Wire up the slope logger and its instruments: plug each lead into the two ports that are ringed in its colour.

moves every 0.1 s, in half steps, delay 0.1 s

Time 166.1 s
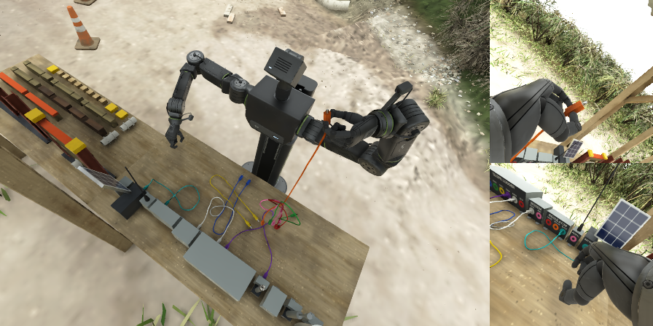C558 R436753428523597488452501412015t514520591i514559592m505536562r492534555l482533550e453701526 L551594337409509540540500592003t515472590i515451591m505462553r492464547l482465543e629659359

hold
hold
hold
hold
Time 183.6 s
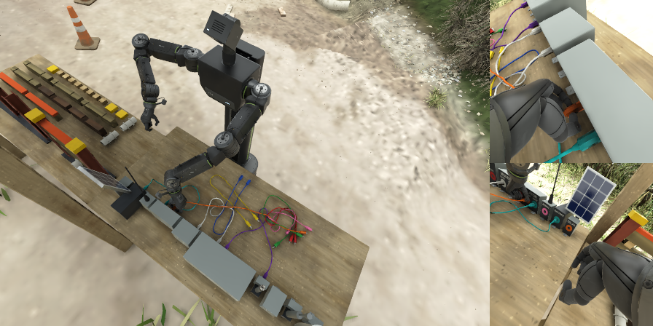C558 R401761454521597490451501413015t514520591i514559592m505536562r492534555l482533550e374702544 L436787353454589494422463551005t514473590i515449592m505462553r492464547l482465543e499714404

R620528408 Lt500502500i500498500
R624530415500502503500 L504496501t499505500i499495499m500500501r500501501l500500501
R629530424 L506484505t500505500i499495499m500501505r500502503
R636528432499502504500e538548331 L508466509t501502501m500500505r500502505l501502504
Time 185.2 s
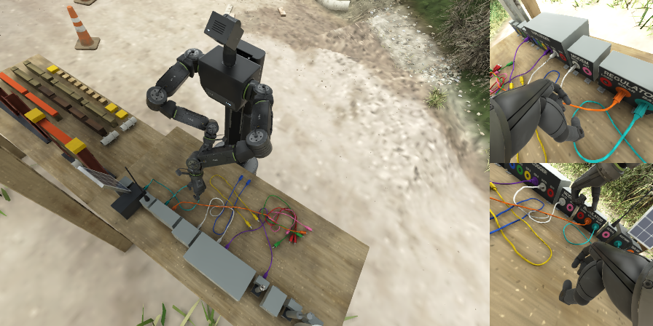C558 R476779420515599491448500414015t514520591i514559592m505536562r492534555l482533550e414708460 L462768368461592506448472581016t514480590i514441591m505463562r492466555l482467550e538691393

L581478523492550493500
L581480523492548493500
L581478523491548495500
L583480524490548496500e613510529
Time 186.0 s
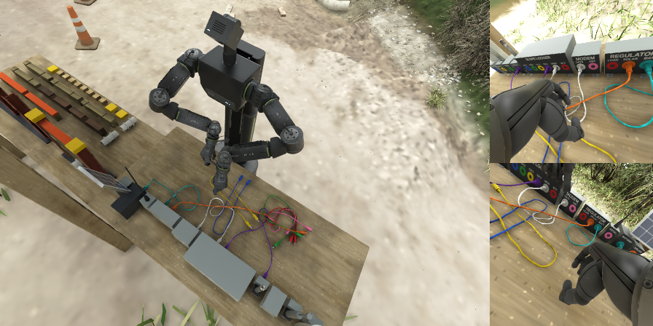C558 R478779419515598491448500414015t514520591i514559592m505536562r492534555l482533550e414708460 L488762375471595515496484599016t514480590i514441591m505463562r492466555l482467550e573692402

L583480524489550498500
L581478523487548499500
L581480523489548501500
L581478523487548502500
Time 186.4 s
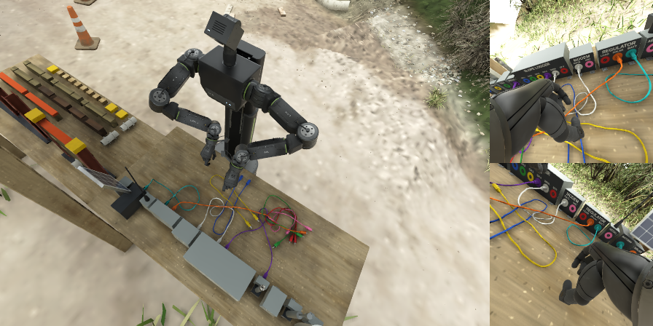C558 R478779419515598491448500414015t514520591i514559592m505536562r492534555l482533550e414708460 L501758378476596516523490597016t514480590i514441591m505463562r492466555l482467550e591697414

L582478521489550504500
L579478521489550504500
L571480519490544502500
L559484517492538503500
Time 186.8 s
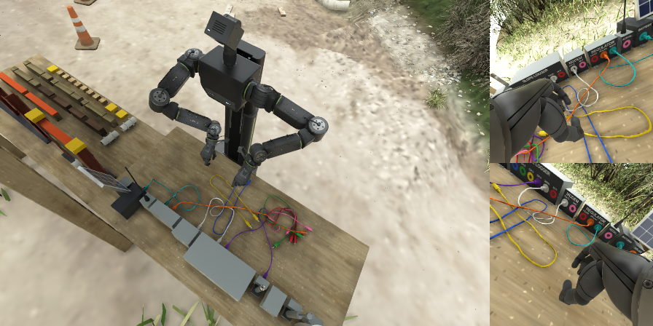C558 R478779419515598491448500414015t514520591i514559592m505536562r492534555l482533550e414708460 L514755382478596516548496588016t514480590i514441591m505463562r492466555l482467550e603704430

L546488514493528502500
L533490510496522502500
L520494507
hold
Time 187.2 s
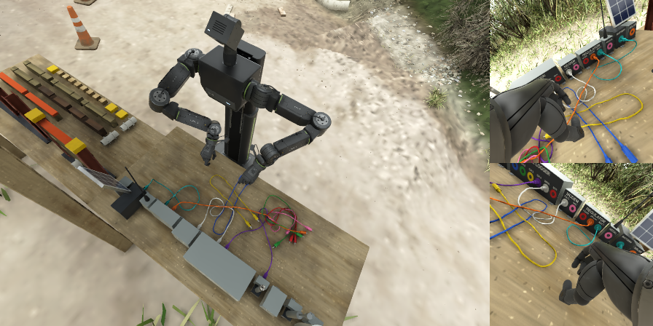C558 R478779419515598491448500414015t514520591i514559592m505536562r492534555l482533550e414708460 L521753383479597516561500579016t514480590i514441591m505463562r492466555l482467550e607706438

L505498504
hold
hold
hold
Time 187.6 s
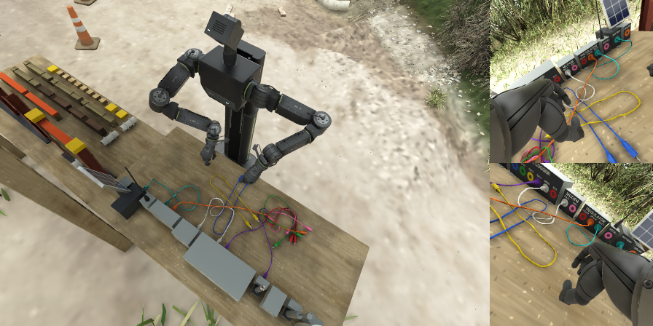C558 R478779419515598491448500414015t514520591i514559592m505536562r492534555l482533550e414708460 L522753384480597516562500578016t514480590i514441591m505463562r492466555l482467550e607706438

hold
hold
L497498503
hold
R497498503
L499498504
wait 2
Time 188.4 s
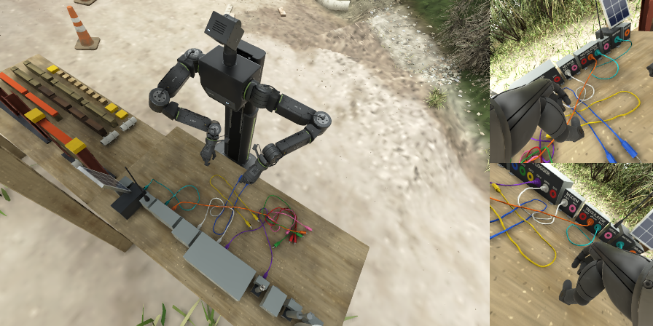C558 R477779419515598491448500414015t514520591i514559592m505536562r492534555l482533550e414708460 L522753384480597516562500578016t514480590i514441591m505463562r492466555l482467550e607706438

hold
B500503500
B500508500
R502500501 B500514500
B500520500
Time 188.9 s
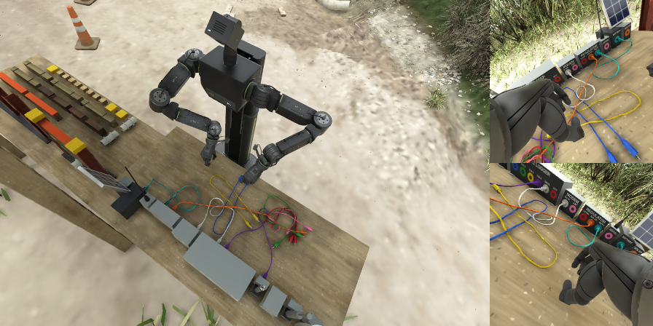C558 R479779418515598491448500414015t514520591i514559592m505536562r492534555l482533550e417708459 L524753383480597516562500578016t514480590i514441591m505463562r492466555l482467550e609706436

B499526500
L502500501 B499531500
B500536500
B500541500
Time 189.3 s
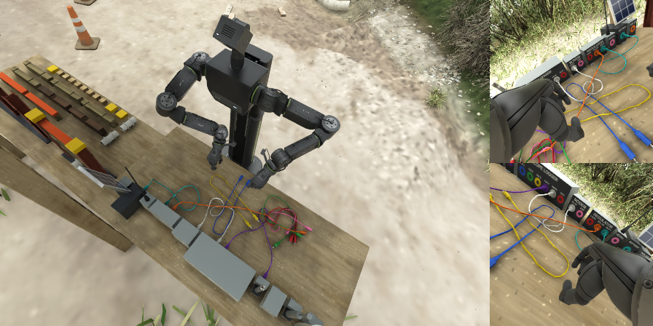C558 R490779411515598491448500414015t514520591i514559592m505536562r492534555l482533550e427708452 L535753376480597516562500578016t514480590i514441591m505463562r492466555l482467550e619706430

B499546499
B499550499
B499553500
B499556500
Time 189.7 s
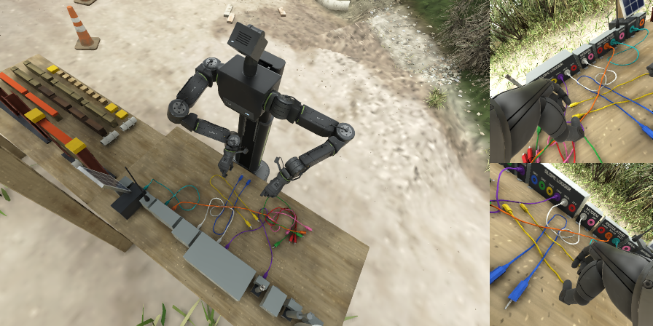C558 R507779400515598491448500414015t514520591i514559592m505536562r492534555l482533550e444708441 L551753365480597516562500578016t514480590i514441591m505463562r492466555l482467550e636706419

B499559500
B500562500
B500564500
B499565500
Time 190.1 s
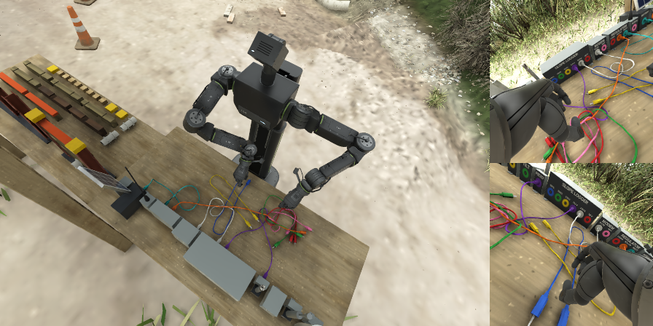C558 R528779386515598491448500414015t514520591i514559592m505536562r492534555l482533550e465708427 L572753351480597516562500578016t514480590i514441591m505463562r492466555l482467550e657706405

B499566500
B499566500
B499566499
B499565499
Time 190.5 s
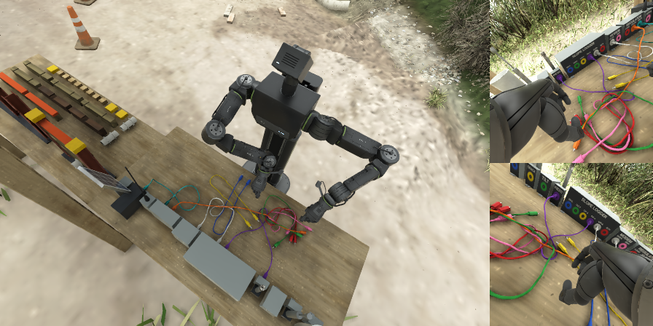C558 R551779372515599491448500414015t514520591i514559592m505536562r492534555l482533550e488708413 L595753336480597516562500578016t514480590i514441591m505463562r492466555l482467550e680706390

B499563500
B499561500
B499559500
B500556500
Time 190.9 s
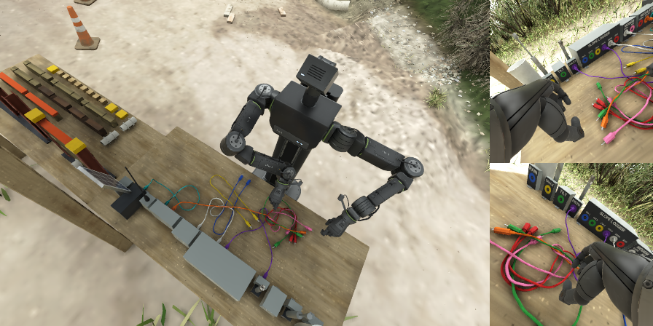C558 R572779358515599491448500415015t514520591i514559592m505536562r492534555l482533550e509708399 L617753322480597516562500578016t514480590i514441591m505463562r492466555l482467550e701706376

B500552500
B499548499
B499545499
B499540500
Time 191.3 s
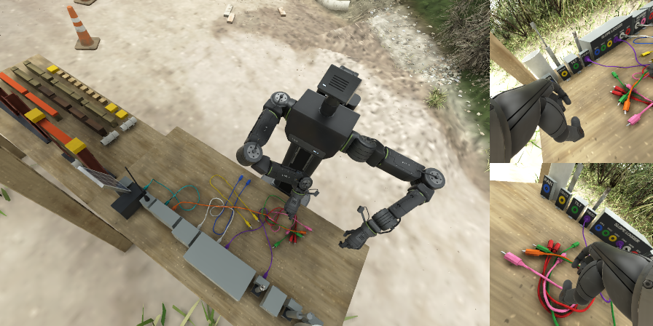C558 R589779346515599491448500415015t514520591i514559592m505536562r492534555l482533550e526708388 L633753311480597516563500578016t514480590i514441591m505463562r492466555l482467550e718706364

B500535500
B500529500
B500524500
B499518500
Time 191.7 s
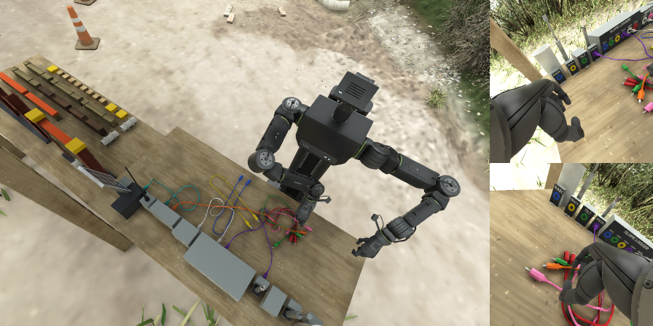C558 R600779339515599491448500415015t514520591i514559592m505536562r492534555l482533550e536708381 L644753303480597516563500578016t514480590i514441591m505463562r492466555l482467550e729706357

B500512500
B500506500
hold
hold
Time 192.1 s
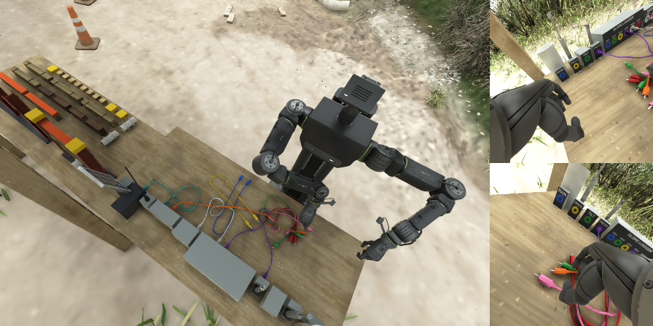C558 R603779338515599491448500415015t514520591i514559592m505536562r492534555l482533550e539708379 L647753302480597516563500578016t514480590i514441591m505463562r492466555l482467550e732706356

hold
hold
hold
hold
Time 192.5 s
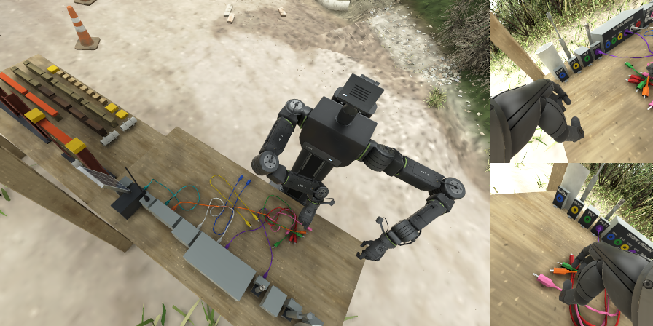C558 R602779338515599491448500415015t514520591i514559592m505536562r492534555l482533550e539708379 L647753302480597516563500578016t514480590i514441591m505463562r492466555l482467550e732706356

hold
hold
R504508501503500505500t500501500i500499500e516494490
R510522501506500511500e538492480
R518544500513498522500e571490467
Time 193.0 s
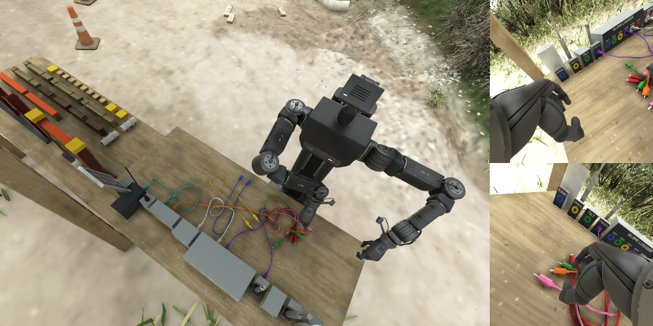C558 R603779338514599492448500415015t514520591i514558592m505536562r492534555l482533550e541708378 L647753302480597516563500578016t514480590i514441591m505463562r492466555l482467550e732706356

R524560500516498530500e591496462
R521564500515498526500
R513558501
R504546501
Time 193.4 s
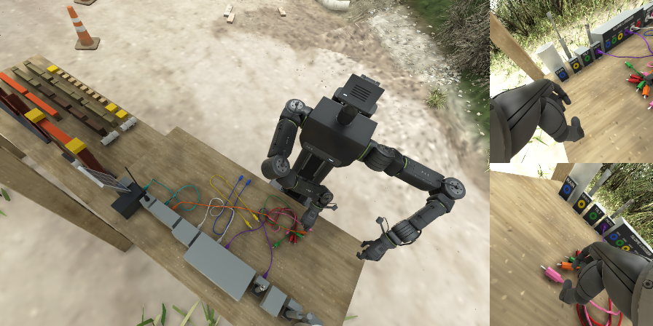C558 R606789337500600500449500414014t514521591i514558592m505536562r492534555l482533550e553709373 L647753302480597516563500578016t514480590i514441591m505463562r492466555l482467550e732706356

R500536503e507534504
R499528504e503534505
R500522503
R507516498
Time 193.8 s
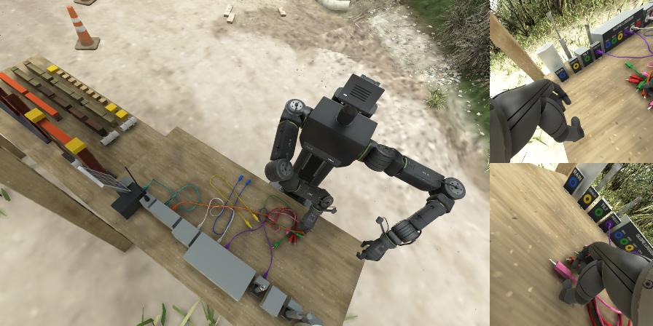C558 R606794338499600500449500414014t514521591i514557591m505536562r492534555l482533550e554713374 L647753302480597516563500578016t514480590i514441591m505463562r492466555l482467550e732706356

R514516493t501502500i500498501
R514514493503498500500t501504500i500497501
Ri500497501
R504512498t500504499i500497501
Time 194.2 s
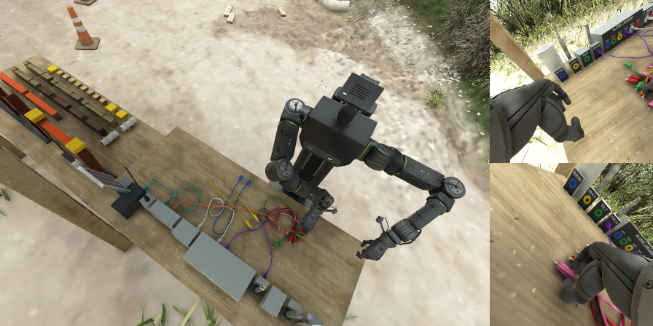C558 R607795337498600499449498414009t514523591i515554591m505536562r492534555l482533550e556715374 L647753302480597516563500578016t514480590i514441591m505463562r492466555l482467550e732706355

Ri500496501
Rt500502500i501495500
Rt500498500i500499500
R500498503t501507496i502492495m500500499r500500499l500500499
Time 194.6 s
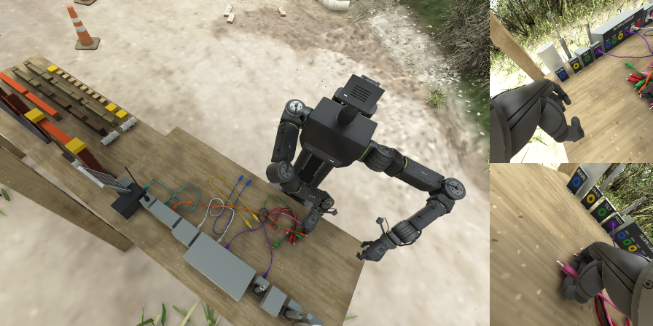C558 R608796337498600501449500414006t514526591i515551592m505536562r492534555l482533550e556715374 L647753302480597516563500578016t514480590i514441591m505463562r492466555l482467550e732706356

Rt502517490i503484489m500500497r500500497l500500498
Rt503523486i504480485
Rt503521488i504482487m500500497l501500498
Rt503522488i503480487m500500497r500500498l501501498
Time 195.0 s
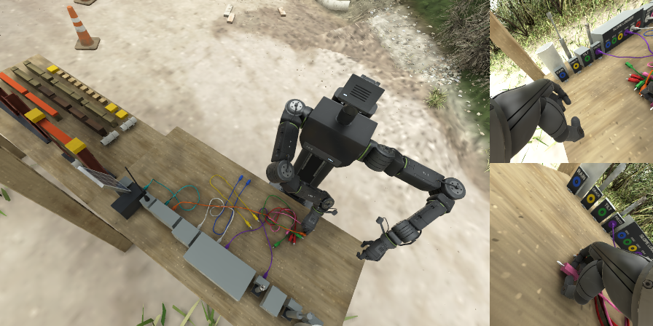C558 R608796336498600501449500414002t515528589i516549590m505536559r492534553l482533548e556715374 L647753302480597516563500578016t514480590i514441591m505463562r492466555l482467550e732706356

Rr500500498
Rm500500497r500500498l500500498
Rt504521487i504480486r500500498l500500498
hold
